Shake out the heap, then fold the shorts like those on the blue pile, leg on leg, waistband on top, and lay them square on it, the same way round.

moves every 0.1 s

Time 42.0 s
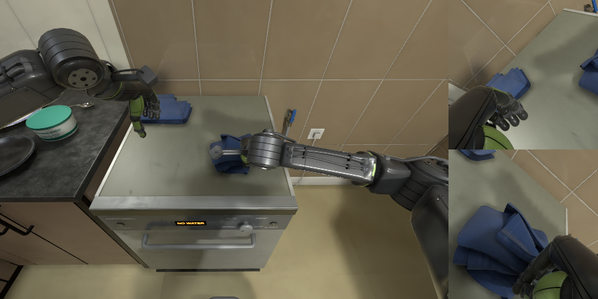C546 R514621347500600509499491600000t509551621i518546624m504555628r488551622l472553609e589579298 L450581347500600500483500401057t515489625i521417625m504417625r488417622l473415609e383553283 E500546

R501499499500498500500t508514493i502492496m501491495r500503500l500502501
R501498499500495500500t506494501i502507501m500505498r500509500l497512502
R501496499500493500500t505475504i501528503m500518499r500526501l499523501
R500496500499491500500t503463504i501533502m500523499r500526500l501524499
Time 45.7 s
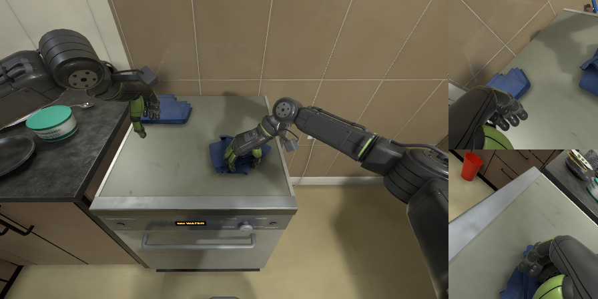C546 R513627350498600500401498490051t515513625i521580625m504580625r487581621l472583609e587576300 L450581347500600500483500401057t515489625i521417625m504417625r488417622l473415609e383553283 E500546

R501486498
R500485498
R500486498
R500491499
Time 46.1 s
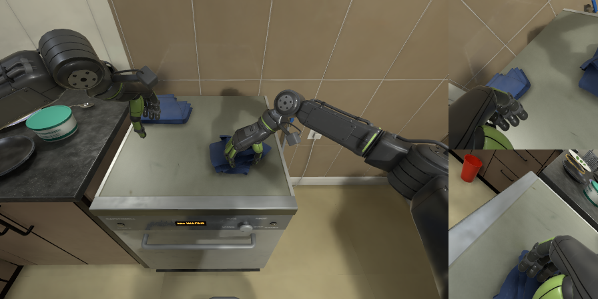C546 R513621349498600500400498490052t515513625i521580625m504580625r487581622l472583609e588574300 L450581347500600500483500401057t515489625i521417625m504417625r488417622l473415609e383553283 E500546

hold
R501499499
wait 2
Rt500497500i499504501m500496498r500499500
R500499499t500489501i498513501m500482489r500485495l501493500
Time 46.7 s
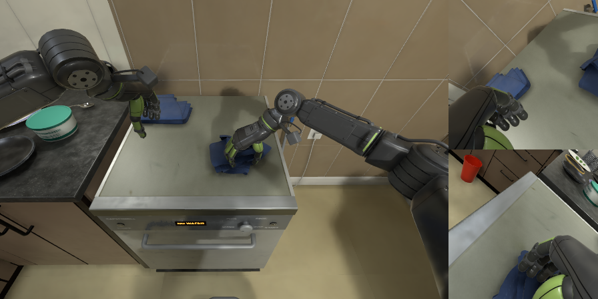C546 R513621349498600500400498490052t515513625i521581626m504579625r487581622l472583609e588574300 L450581347500600500483500401057t515489625i521417625m504417625r488417622l473415609e383553283 E500546

Rt500481500i496520500m501469471r501469479l504471493
Rt500479498i495519497m502471459r503463456l507458472
Ri497511497m501486466r502478454l505468456
Rm501495481l502488465
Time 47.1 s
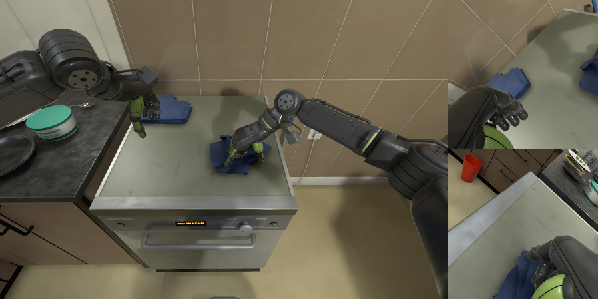C546 R513621349498600500400498490068t515490624i516601625m506545582r490540578l479539580e588574300 L450581347500600500483500401057t515489625i521417625m504417625r488417622l473415609e383553283 E500546

Rm501499492r500500489l500500481
Rl500501493
Rr500500498l500500496
hold
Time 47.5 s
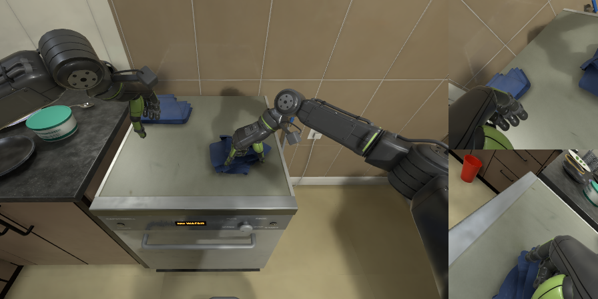C546 R513621349498600500400498490069t515488623i516601625m506544574r490540566l478539560e588574300 L450581347500600500483500401057t515489625i521417625m504417625r488417622l473415609e383553283 E500546

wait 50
Rt500504501i499499500
R501500499t500516501i499489500
R501501499
R501502499t500512500i500492499
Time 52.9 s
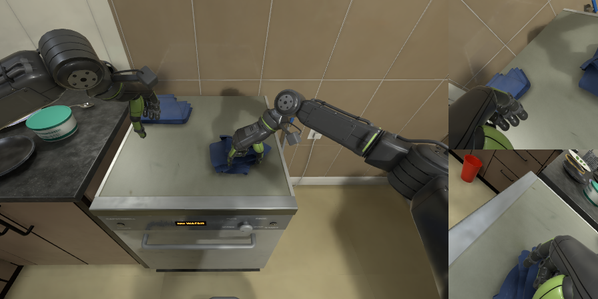C546 R513621349498600500400498490049t515503624i515590626m506544574r490540566l478539560e588574300 L450581347500600500483500401057t515489625i521417625m504417625r488417622l473415609e383553283 E500546

R500502499t500510500i500491500
R500502498t500506500i500495500
R500503498t501518499i501483499m500500497r500500498l501501498
R501504499500499500500t500503500i500497500m500499500r501500500l501500500
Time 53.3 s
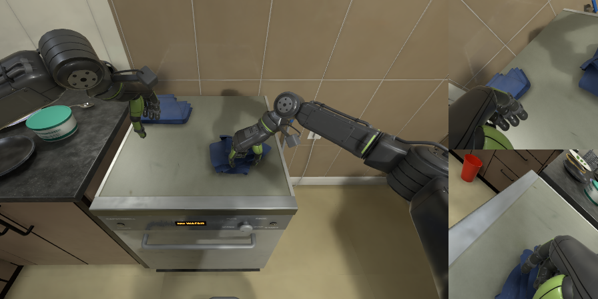C546 R513623349498600500400498490028t515517624i515577625m507544573r490540565l479539559e588575300 L450581347500600500483500401057t515489625i521417625m504417625r488417622l473415609e383553283 E500546

R501504499t501517498i501483498m500500498r500500499l501500498
R500504499t500494500i500505500m500500501r500500501l500500501
R500504499
R501504498
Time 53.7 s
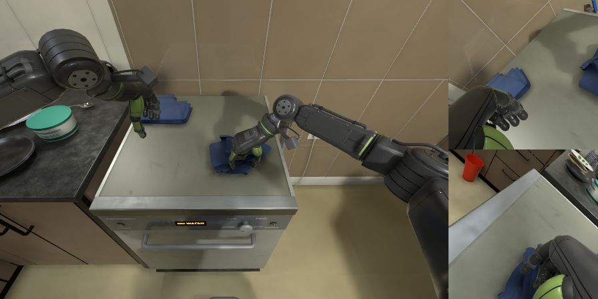C546 R513625349498600499401498489032t515514624i515580625m506544574r490540566l479539560e587576300 L450581347500600500483500401057t515489625i521417625m504417625r488417622l473415609e383553283 E500546

R501504498
R501504499500499500500
R500504499
R500504499
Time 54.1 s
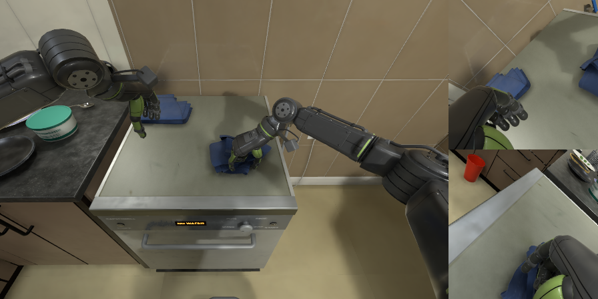C546 R513627349498600499401498489035t515512624i515581625m506544574r490540566l479539560e587577299 L450581347500600500483500401057t515489625i521417625m504417625r488417622l473415609e383553283 E500546

R500504499
R501504499
R501504499
R501503499
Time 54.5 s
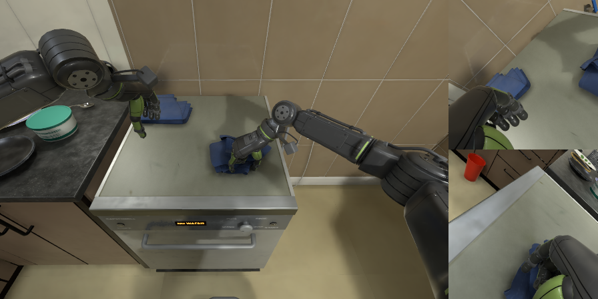C546 R513629349498600499401498489035t515512624i515581625m506544574r490540566l479539560e587578299 L450581347500600500483500401057t515489625i521417625m504417625r488417622l473415609e383553283 E500546

R500502499
R500501499
R500501498
hold
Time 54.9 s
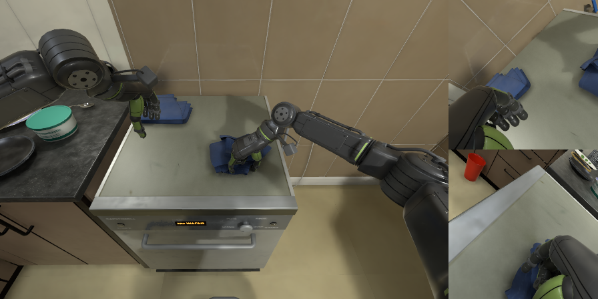C546 R513630349498600499401498489035t515512624i515581625m506544574r490540566l479539560e586579299 L450581347500600500483500401057t515489625i521417625m504417625r488417622l473415609e383553283 E500546

R501500499
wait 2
Rt500507500i500494500
Rt500513500i500488500
Ri500488500
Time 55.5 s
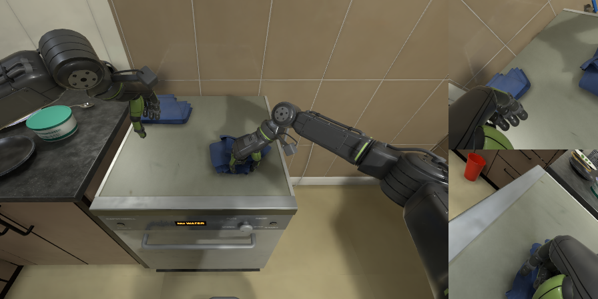C546 R513630349498600499401498489023t515520624i515573625m507544574r490540566l479539560e586579299 L450581347500600500483500401057t515489625i521417625m504417625r488417622l473415609e383553283 E500546

Rt500511500i500489500
Rt500506499i501492499
Rt502521494i503478493m500500498r500500498l500500498
Rt504533486i506467485m500500497r500500497l501500497
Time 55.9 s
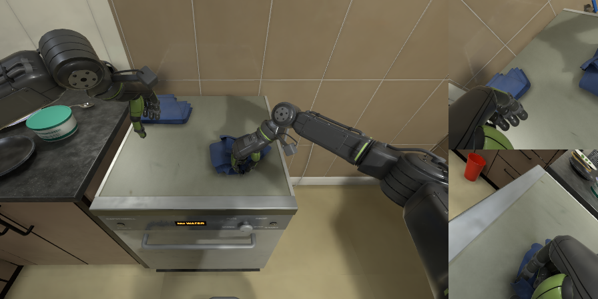C546 R513630349498600499401498489000t516537621i517554622m507544573r490540565l478539559e586579299 L450581347500600500483500401057t515489625i521417625m504417625r488417622l473415609e383553283 E500546

Rt503528488i505474487m500500497r500500497
R500499499t502518493i503484493m500500497r500500497l501501497
Rt501513496i502488496m500500497r500500497
Rt501509498i501492498m500500497r500500497l500500498
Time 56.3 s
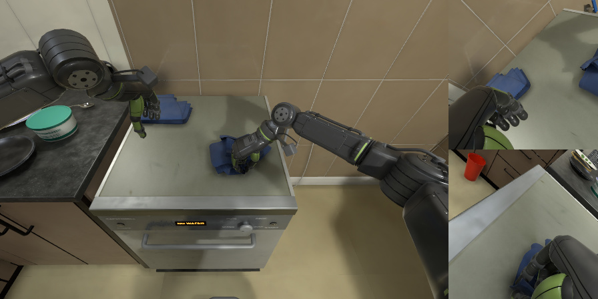C546 R513630349498600499401498489000t516538622i517554622m507544569r490540561l479540555e586579299 L450581347500600500483500401057t515489625i521417625m504417625r488417622l473415609e383553283 E500546

R500499500t500506499i500495499m500500497r500500497l500500498
Rt500503500i500497500m500500497l500500498
Rt500501500i500499500m500500497r500501498l500501498
Rt500501500i500500501m500501498
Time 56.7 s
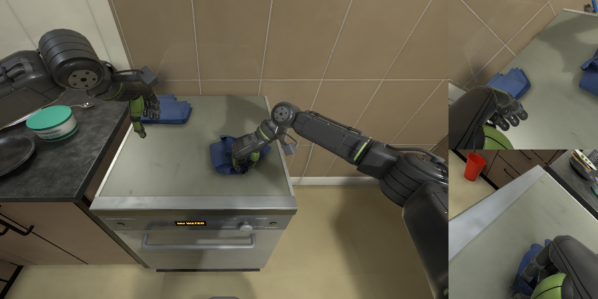C546 R513630350498600499401498489000t515537623i517554624m507544565r490541558l478541552e586579299 L450581347500600500483500401057t515489625i521417625m504417625r488417622l473415609e383553283 E500546

Rt500500501i500501501m500501500r500502500l500501500
Rt500499500i500502501m500500502r500501501l500500501
R501501500m500499503r500500503l501499502
Rm500499504r500499503l501499503
Rt499500501i499502501r500499503
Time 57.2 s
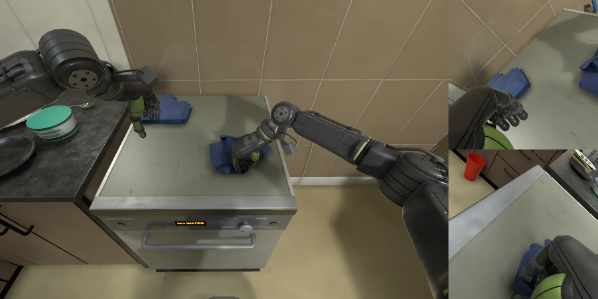C546 R513630350498600499401498489000t515536623i517554624m507544568r490541560l479540555e586579300 L450581347500600500483500401057t515489625i521417625m504417625r488417622l473415609e383553283 E500546

Rt500499501m499500503r500500502l500500502
Rr500500502l500500502
Rm500500502
Rt500503499i500499500m500500502r500500502
Rt501515495i502488496m501500500r499500500
Rt503527488i505477488m500500497r499500498l500500498
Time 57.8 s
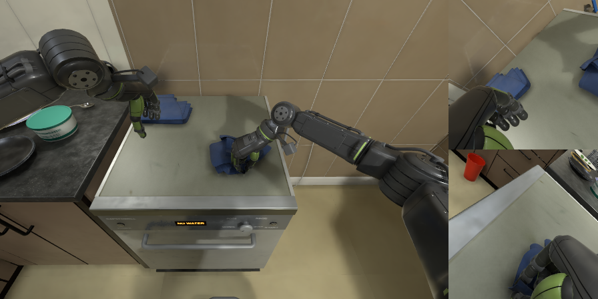C546 R512630350498600499401498489000t515537624i517553624m507544571r490541563l479540557e586579300 L450581347500600500483500401057t515489625i521417625m504417625r488417622l473415609e383553283 E500546

Rt505535482i507469481r500500497
Rm500500497r500500497l501500498
R501500499t505535481m500500497r500500497l501501498
Rt505535481i507469481m500500497l501501498
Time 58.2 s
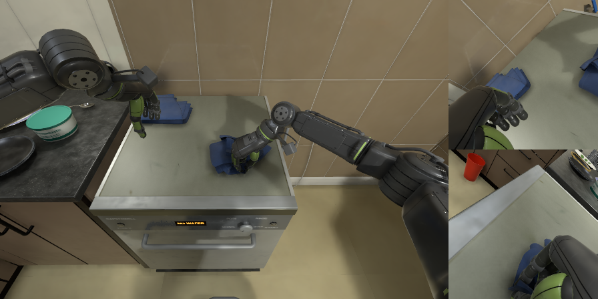C546 R512630350498600499401498489000t515538623i517552624m507544568r490541560l479540555e586579300 L450581347500600500483500401057t515489625i521417625m504417625r488417622l473415609e383553283 E500546

Rm500500497r500501497l500500498
Rt505536481i507468480m500500497l500500498
Rr500501498
Rm500501498r500501498l500501499
Rl500501499
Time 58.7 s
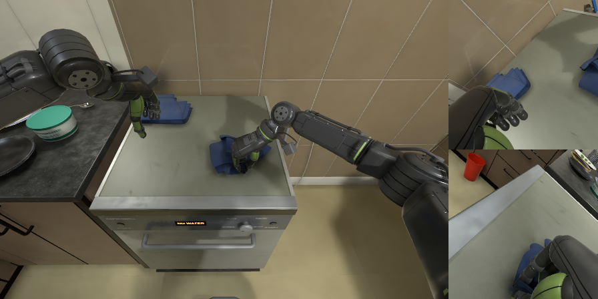C546 R512630350498600499401498489000t515538623i517552624m507545563r490542556l478541551e586579300 L450581347500600500483500401057t515489625i521417625m504417625r488417622l473415609e383553283 E500546

Rr500501499
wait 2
R501497499
R501493499500501500500
R501489499
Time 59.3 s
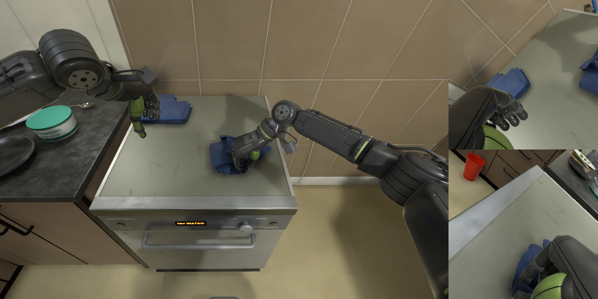C546 R513629350498600499401498489000t515538623i517552624m507545563r490543556l478542551e586578299 L450581347500600500483500401057t515489625i521417625m504417625r488417622l473415609e383553283 E500546

R500485499501502500500e503490502
R500480499501502500500
R501477499500502500500
R501476499500502500500
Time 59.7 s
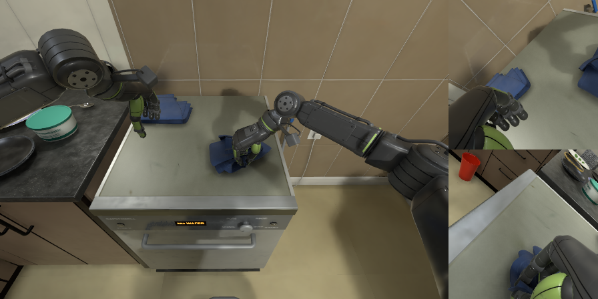C546 R513620350498600500400498492000t515538623i517552624m507545563r490543556l478542551e588574300 L450581347500600500483500401057t515489625i521417625m504417625r488417622l473415609e383553283 E500546

R501477499500502500500
R500477499500503500500
R500476499
R500476499500502500500
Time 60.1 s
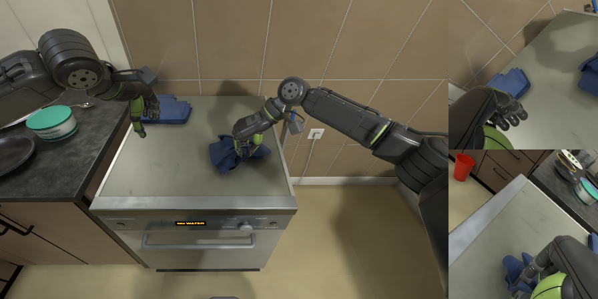C546 R513611350498600500400498495000t515538623i517552624m507545563r490543556l478542551e589570300 L450581347500600500483500401057t515489625i521417625m504417625r488417622l473415609e383553283 E500546

R501477499500502500500
R501480499500502500500
R501482499500502500500
R500487499e500491501
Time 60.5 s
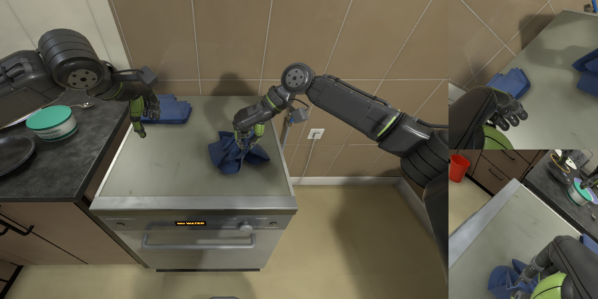C546 R513603350498600500400498498000t515538623i517552624m507545563r490543556l478542551e590566300 L450581347500600500483500401057t515489625i521417625m504417625r488417622l473415609e383553283 E500546

R500491499500501500500
R501495499
hold
hold
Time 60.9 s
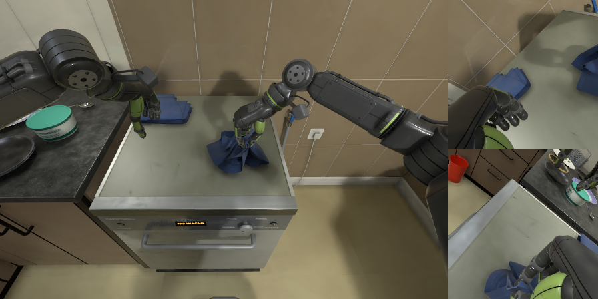C546 R513602350498600500400498499000t515538623i517552624m507545563r490543556l478542551e590564300 L450581347500600500483500401057t515489625i521417625m504417625r488417622l473415609e383553283 E500546

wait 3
R500495500500501501500
R499490501
R499485502501502502500
R499481502501503502500
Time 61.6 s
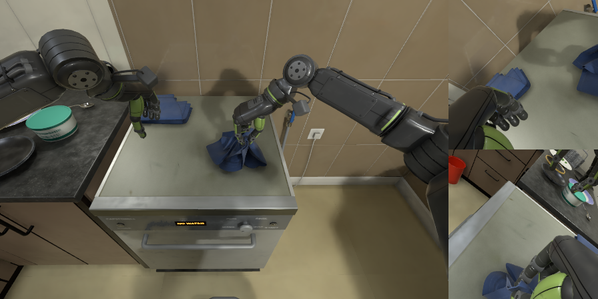C546 R512599350497600500400497500000t515538623i517552624m507545563r490543556l478542551e590563301 L450581347500600500483500401057t515489625i521417625m504417625r488417622l473415609e383553283 E500546

R500476504501504503500
R499472505500504504500
R498467506500505505500
R497463506501505505500
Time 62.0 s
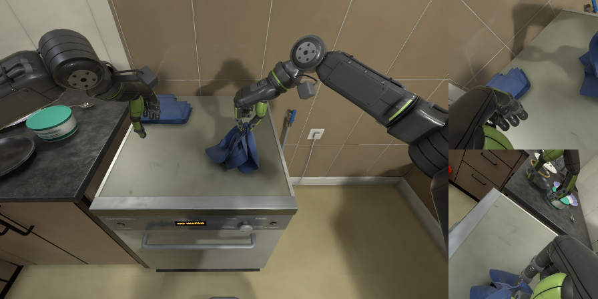C546 R511587353491600501401491507000t515538623i517553624m507545563r490543556l478542551e590560301 L450581347500600500483500401057t515489625i521417625m504417625r488417622l473415609e383553283 E500546

R498462505501505505500e499484502
R498461505501506505500e498484501
R499461506501506505500e497485501
R499461505501506505500e497484501
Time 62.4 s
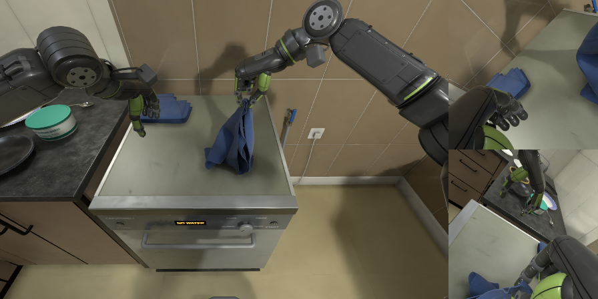C546 R510570356484599503402484515000t515538623i517553624m507545563r490543556l478542551e589552301 L450580347500600500483500401057t515489625i521417625m504417625r488417622l473415609e383552283 E500546

R499461505501506505500
R499462504501506506500
R499462503501505506500
R499461503502505506500
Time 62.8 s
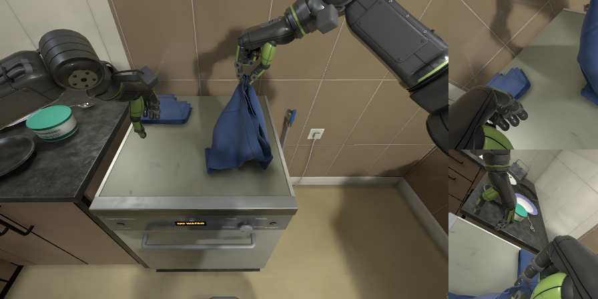C546 R509555358476597506406475523000t515538623i517553624m507545563r490543556l478542551e588547301 L450581347500600500483500401057t515489625i521417625m504417625r488417622l473415609e383553282 E500546

R499461502502506506500
R500461502503507507500e501485497
R501461502504506508500e501486497
R501462502504506508500e500487497
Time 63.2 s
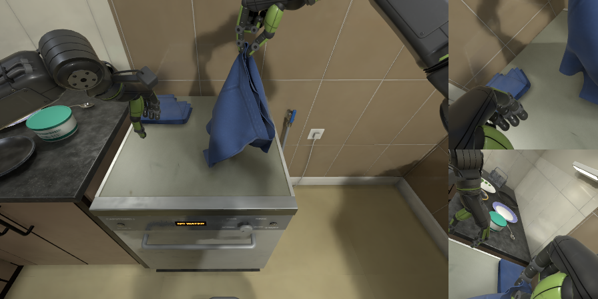C546 R508541360469594511410467529000t515538623i517553624m507545563r490543556l478542551e588541300 L450581347500600500483500401057t515489625i521417625m504417625r488417622l473415609e383553282 E500546

R501462502503506508500
R500461501503506508500
R500461500503506507500
R501462501503506507500
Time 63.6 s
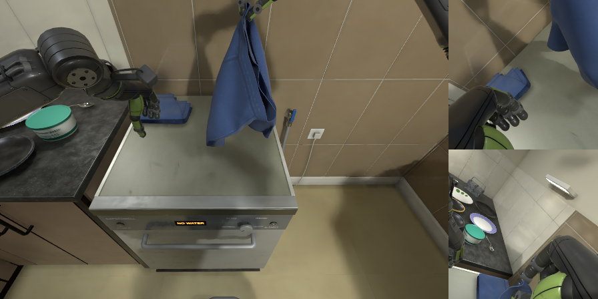C546 R508522361458589519418454535000t515538623i517553624m507545563r490543556l478542551e588535299 L450581347500600500483500401057t515489625i521417625m504417625r488417622l473415609e383552283 E500546

R501465500503506507500
R500470500503505506500
R500474500503504505500e498489497
R501478499502503504500
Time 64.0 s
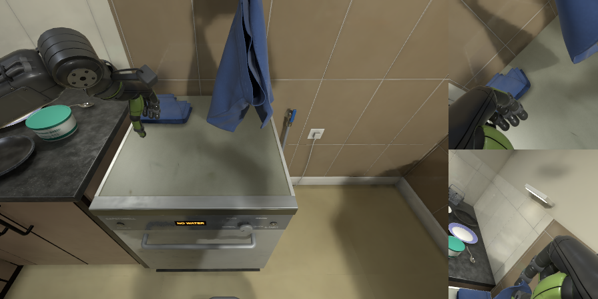C546 R508509362452584526426446539000t515538623i517553624m507545563r490543556l478542551e587530298 L450581347500600500483500401057t515489625i521417625m504417625r488417622l473415609e383553283 E500546

R501484498501503503500
R501489499501502503500
R501494499
R501497499
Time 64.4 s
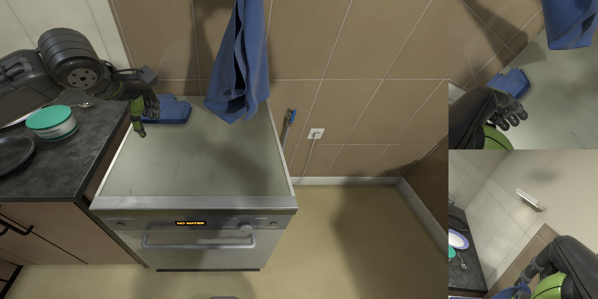C546 R508504362450582528429442540000t515538623i517553624m507545563r490543556l478542551e587528298 L450581347500600500483500401057t515489625i521417625m504417625r488417622l473415609e383553283 E500546

hold
hold
hold
hold
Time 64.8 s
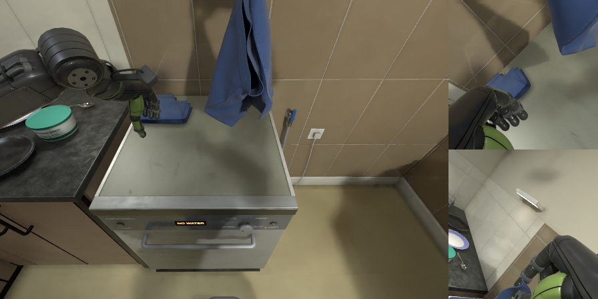C546 R508504362450582528429442540000t515538623i517553624m507545563r490543556l478542551e586528298 L450581347500600500483500401057t515489625i521417625m504417625r488417622l473415609e383553283 E500546

hold
hold
hold
hold
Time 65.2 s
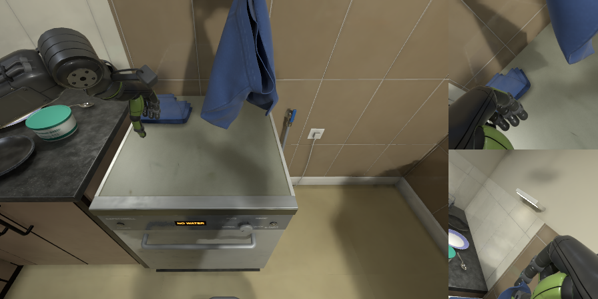C546 R508504362450582528429442540000t515538623i517553624m507545563r490543556l478542551e586528298 L450581347500600500483500401057t515489625i521417625m504417625r488417622l473415609e383553283 E500546

hold
hold
hold
hold
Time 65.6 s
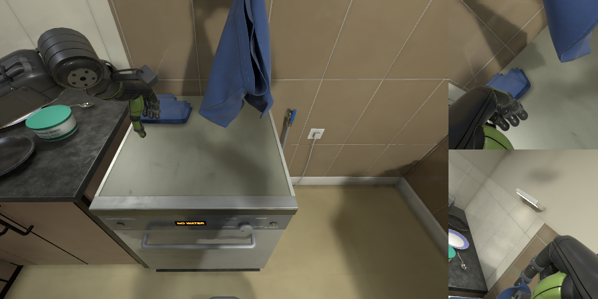C546 R508504362450582528429443540000t515538623i517553624m507545563r490543556l478542551e586528298 L450581347500600500483500401057t515489625i521417625m504417625r488417622l473415609e383553283 E500546

hold
hold
hold
hold
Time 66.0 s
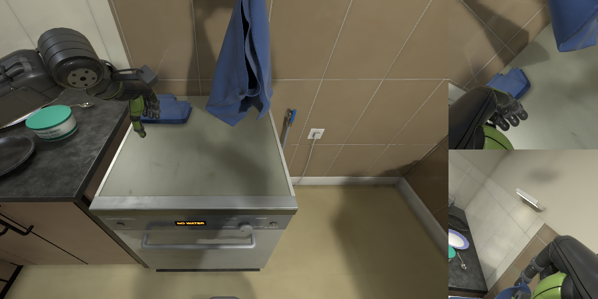C546 R508504362450582528429443540000t515538623i517553624m507545563r490543556l478542551e586528298 L450581347500600500483500401057t515489625i521417625m504417625r488417622l473415609e383553283 E500546

hold
hold
hold
hold
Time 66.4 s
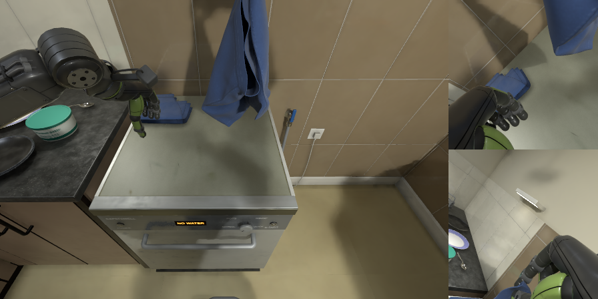C546 R508504362450582528429443540000t515538623i517553624m507545563r490543556l478542551e586528298 L450581347500600500483500401057t515489625i521417625m504417625r488417622l473415609e383553283 E500546

hold
hold
hold
hold
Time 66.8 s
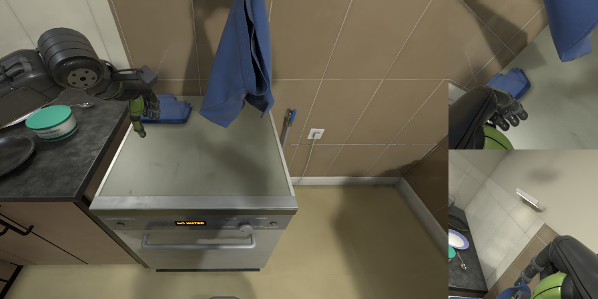C546 R508504362450582528429443540000t515538623i517553624m507545563r490543556l478542551e586528298 L450581347500600500483500401057t515489625i521417625m504417625r488417622l473415609e383553283 E500546

hold
hold
hold
hold
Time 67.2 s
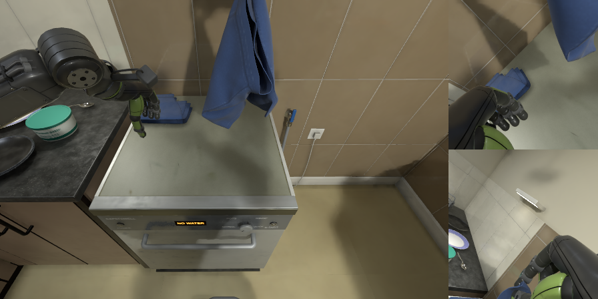C546 R508504362450582528429443540000t515538623i517553624m507545563r490543556l478542551e586528298 L450581347500600500483500401057t515489625i521417625m504417625r488417622l473415609e383553283 E500546

hold
hold
hold
hold
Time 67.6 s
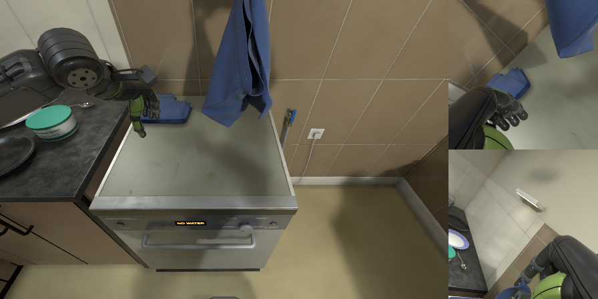C546 R508504362450582528429443540000t515538623i517553624m507545563r490543556l478542551e586528298 L450581347500600500483500401057t515489625i521417625m504417625r488417622l473415609e383553283 E500546

hold
hold
hold
hold
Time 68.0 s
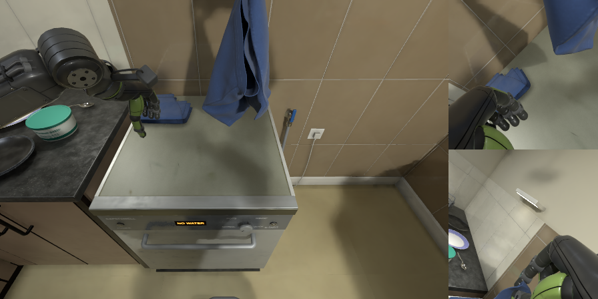C546 R508504362450582528429443540000t515538623i517553624m507545563r490543556l478542551e586528298 L450581347500600500483500401057t515489625i521417625m504417625r488417622l473415609e383553283 E500546

hold
hold
hold
hold
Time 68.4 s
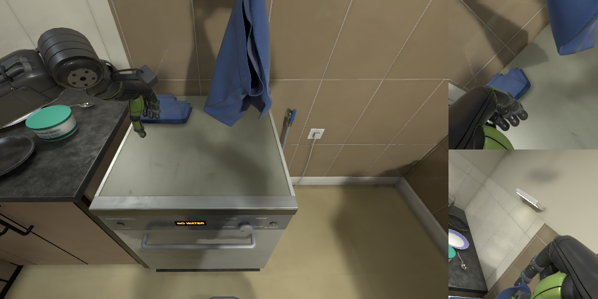C546 R508504362450582528429443540000t515538623i517553624m507545563r490543556l478542551e586528298 L450581347500600500483500401057t515489625i521417625m504417625r488417622l473415609e383553283 E500546

hold
hold
hold
hold
